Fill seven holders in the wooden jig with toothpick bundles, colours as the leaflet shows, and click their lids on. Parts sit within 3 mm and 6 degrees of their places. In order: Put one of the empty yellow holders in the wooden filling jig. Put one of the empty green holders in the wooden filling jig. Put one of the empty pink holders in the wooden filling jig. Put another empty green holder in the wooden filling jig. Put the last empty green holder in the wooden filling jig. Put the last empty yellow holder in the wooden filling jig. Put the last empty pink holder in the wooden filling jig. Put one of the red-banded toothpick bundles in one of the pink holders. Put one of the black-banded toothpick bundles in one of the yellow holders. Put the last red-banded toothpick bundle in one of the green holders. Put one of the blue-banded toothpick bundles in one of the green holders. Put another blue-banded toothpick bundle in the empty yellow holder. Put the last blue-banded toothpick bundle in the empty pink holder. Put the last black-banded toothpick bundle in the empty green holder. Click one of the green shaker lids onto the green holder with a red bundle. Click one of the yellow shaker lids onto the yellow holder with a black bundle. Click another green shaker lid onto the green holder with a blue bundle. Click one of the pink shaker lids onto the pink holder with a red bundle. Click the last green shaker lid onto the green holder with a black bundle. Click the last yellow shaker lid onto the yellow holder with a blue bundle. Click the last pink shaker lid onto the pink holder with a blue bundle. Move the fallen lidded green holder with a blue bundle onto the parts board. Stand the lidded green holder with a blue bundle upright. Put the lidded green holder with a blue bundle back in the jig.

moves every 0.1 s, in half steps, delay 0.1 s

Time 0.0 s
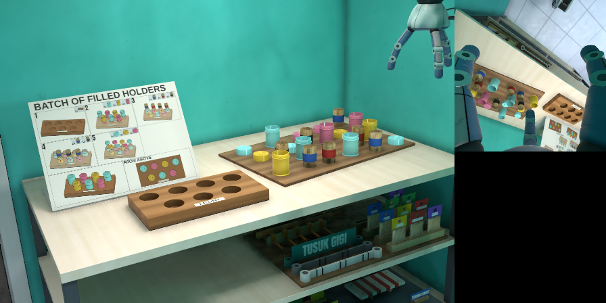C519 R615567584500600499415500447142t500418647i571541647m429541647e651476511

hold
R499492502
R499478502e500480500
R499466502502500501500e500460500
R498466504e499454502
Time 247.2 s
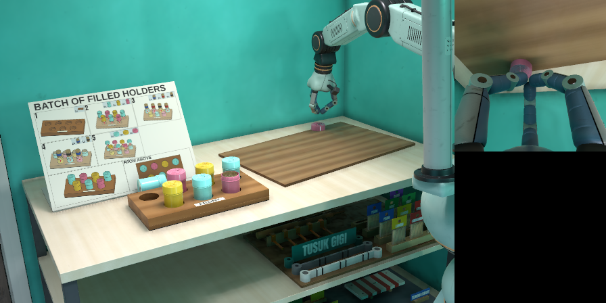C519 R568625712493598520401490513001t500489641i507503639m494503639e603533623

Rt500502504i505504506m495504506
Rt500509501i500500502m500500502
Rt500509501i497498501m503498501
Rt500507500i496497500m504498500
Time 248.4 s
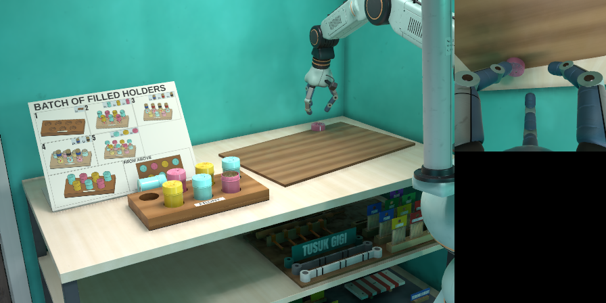C519 R567623712492598521402489514069t500457647i536521647m464521647e603533623

R502508514504500500500m498501500
R503508517506500501500
R504510520505502503500
R504510522505502503500
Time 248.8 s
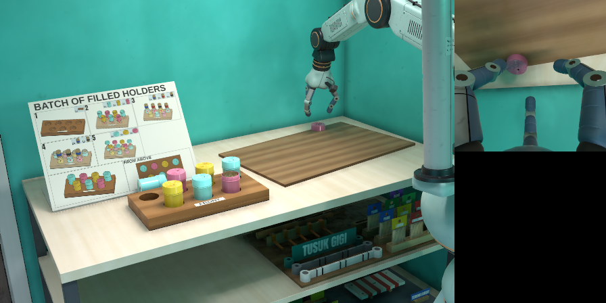C519 R568625715491597524402487514074t500455647i539523647m461523647e603536624

R503514526507502504500
R503514529508502502500
R504514527506502501500
R504514527507500504500
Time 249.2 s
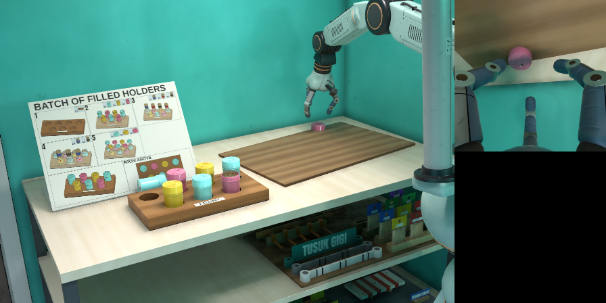C519 R568628721490595528402485515075t500455647i539523647m461523647e604542626

R504516527507500504500
R505514525508502502500
R504516520506502501500
R503514517505502503500
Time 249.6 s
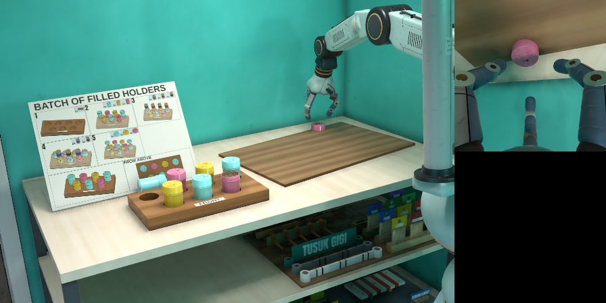C519 R569631727488594533403483515075t500455647i539523647m461523647e605548627

R503514517505502503500
R502510514505500503500
R500510509505500503500
R500510504
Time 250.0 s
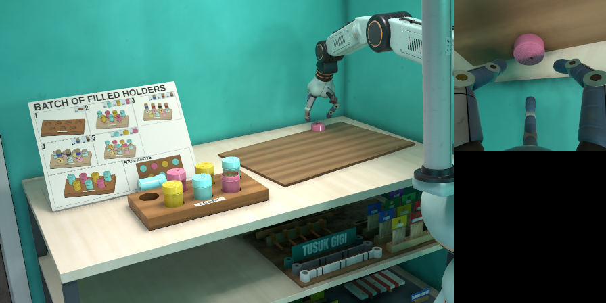C519 R570634730487592537403480515075t500455647i539523647m461523647e605551628

R501506503503500499500
R499504502
R500502500502500501500
hold
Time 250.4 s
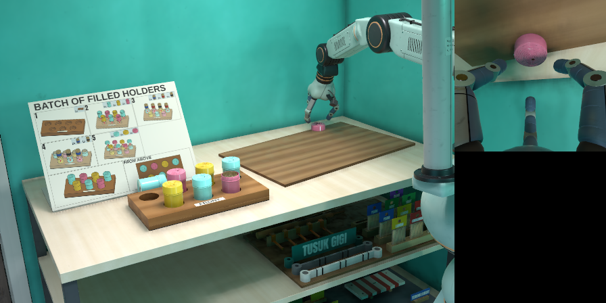C519 R570635730487591538403480515075t500455647i539523647m461523647e605551628

hold
hold
R498520499t500505500i496497500m504497500
R498538499
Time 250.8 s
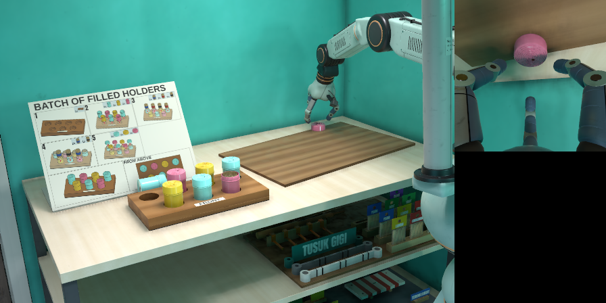C519 R570636730486591539403479515074t500455647i539523647m461523647e605552628

R499534502t500506500i496497500m504497500
R499520502t500506500i495497500m505497500
R500510500i495498500m505497500
Rt500505499i495497499m505497499
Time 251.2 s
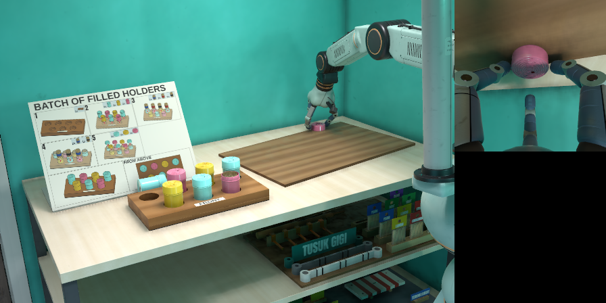C519 R570642730487591538403480515061t500462647i533519647m466519647e605557629

Rt500502500i499500500m501500500
R501500498t500505499i496497499m504498499
R502500492498500499500t500507498i493495498m507496498
R503500486495500497500t500504499i495496499m504497499
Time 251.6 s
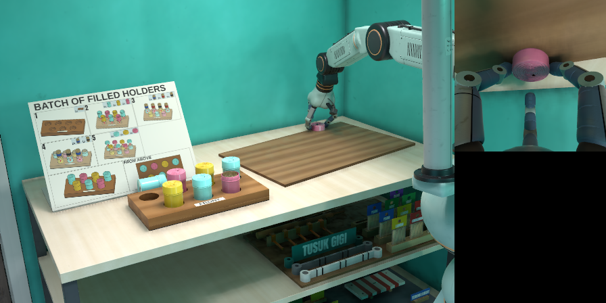C519 R570642730487591538403480515054t500465647i531519647m471517646e605556628

R504500475490500497500
R505500464488500496500i498495499m499501500
R506500458487500495500i498496499m498501500
R506502454485500495500t500502500m498502501
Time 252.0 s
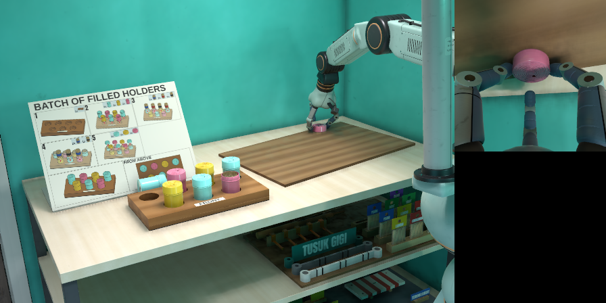C519 R571642724489594532403483516051t500466647i531519647m473515645e605549628

R506504456485502495500i498497500
R506502461485502495500i499497500m498501501
R505502471488500496500t500502499
R504500479492500498500
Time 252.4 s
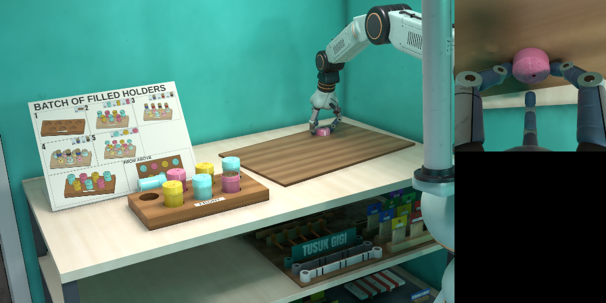C519 R572643714493597522402488518054t500465647i531519647m471517646e604545626

hold
hold
hold
R500496500t500501500i499499500
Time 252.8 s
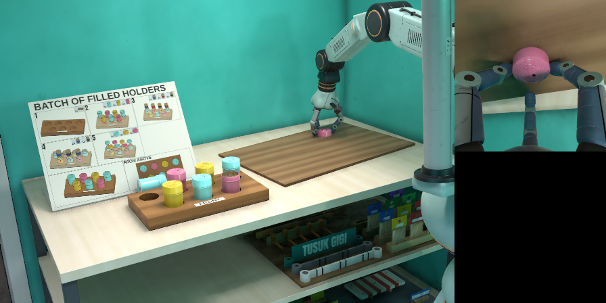C519 R572643712493598520402489519054t500465646i531519647m471517647e604544626

R500490500t500500501i499500500
R501482498t500498500i502501500m498501500
R502476496496500498500t500496500i504502500m496502500
R503480490491500495500t500493499i506503500m493504500
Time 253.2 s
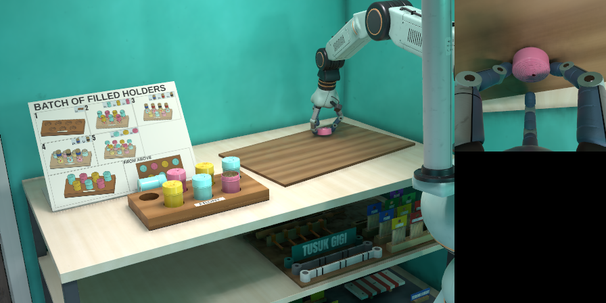C519 R573640712493598519402489519057t500464647i532520647m470517647e604542626

R504490484485500495500t500495500i504501500
R506496479480500495500
R508498475479502494500i500499499
R506500479483502494500
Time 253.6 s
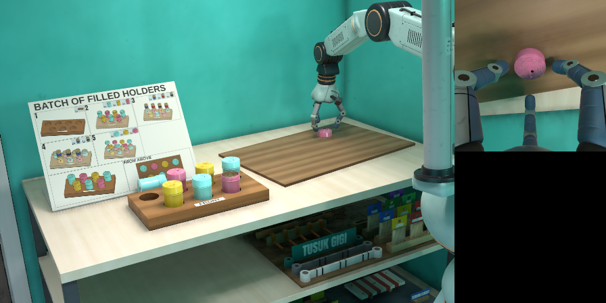C519 R574638708497600508402496520068t500458647i537521647m464521647e604546627

R503500486487500495500
R502500492
R501502498498500499500
hold
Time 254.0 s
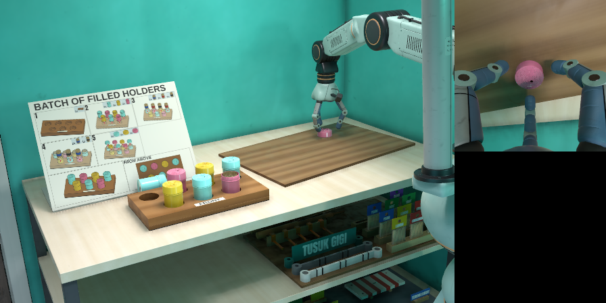C519 R575638705500600500402500520068t500458647i536521646m464521647e604550627

hold
R497516510t500505500i496498500m504498500
R495530518
R498530513t500505500m504498500
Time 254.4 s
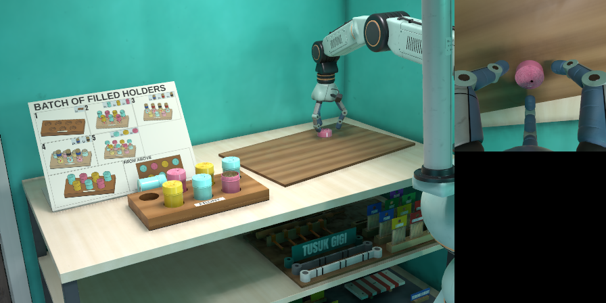C519 R574640706500600500402500520064t500460647i535520646m465520647e603558628

R500520504t500506500i496498500m504498500
R500510500t500506500i496498500m504498500
R500504500t500506500i496498500m504498500
Rt500506500i496498500m504498500
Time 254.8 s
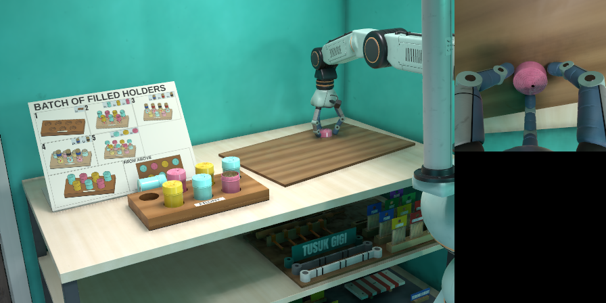C519 R574644707500600500402500520052t500468647i530517646m470517647e604562628

Rt500506500i496498500m504497500
Rt500501500i499499500m501499500
Rt500507497i492495497m508495497
Rt500513494i484490493m517490493
R500498500t500518492i478487490m523487489
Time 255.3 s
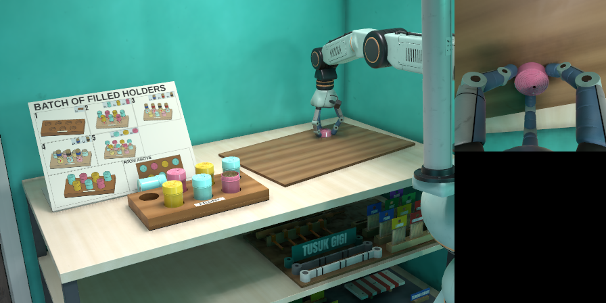C519 R574644707500600500402500520045t500472647i528516646m472516646e604562628

R499486497m522487490
R498474490
R496468469i479488491
R495468448502498501500
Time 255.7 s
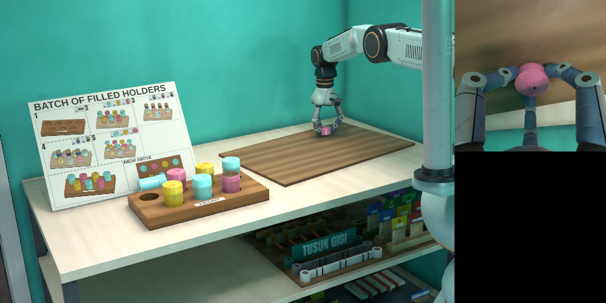C519 R574640706500600500402500520044t500473646i527516646m473516646e603550627

R492468427
R490472408502498501500
R491474397501498503500
R491476397501496503500
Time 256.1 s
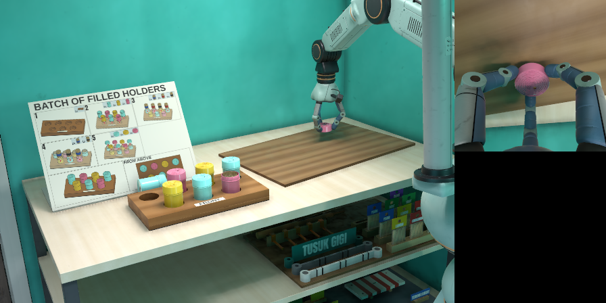C519 R572634689499600503402498519044t500473646i527516646m473516646e602522618

R490476396501496503500
R490476396501496503500
R491476397503496504500
R491478397503496504500
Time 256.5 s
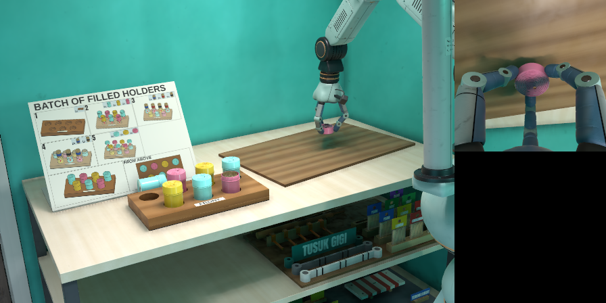C519 R570628666496600505401495516044t500473646i527516646m473516646e602504605

R490478399501496503500
R490476399501496503500
R490476399503496504500
R489476398504496502500
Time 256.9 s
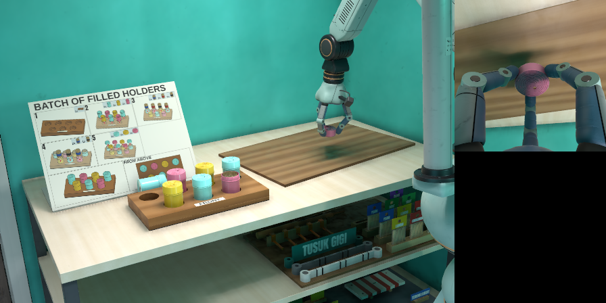C519 R568623644493599508401492513044t500473646i527516646m473516646e602491592

R488478400502496501500
R490482405499496502500
R492492422499498502500
R495504448
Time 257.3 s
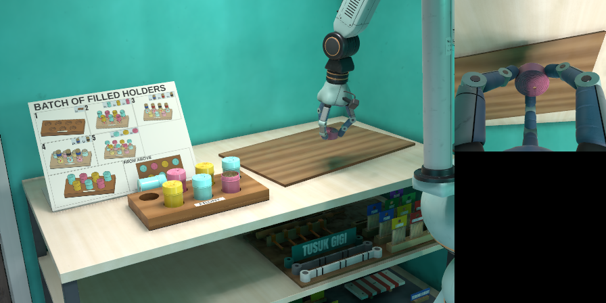C519 R565619623491599510401490510044t500473646i527516646m473516646e604483580

R497508476t500516494i478489491
R499506493
hold
R500500500
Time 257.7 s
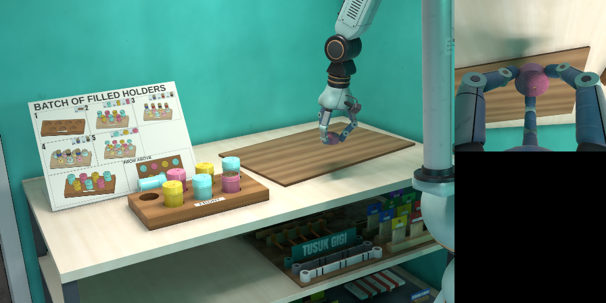C519 R565620618491599510401490510044t500473646i526516646m473516646e603483579

hold
B500501500
B500504500
B500508500
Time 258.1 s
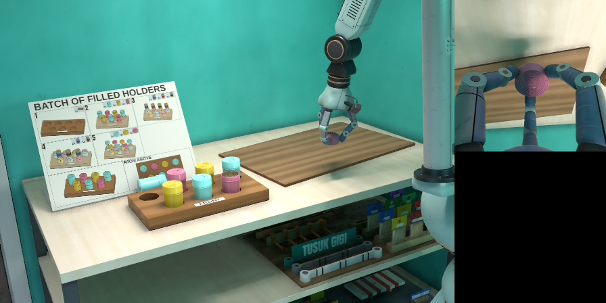C519 R565620618491599510401490510044t500473646i526516646m473516646e602483579

B500512500
B500515500
B500519500
B500523500
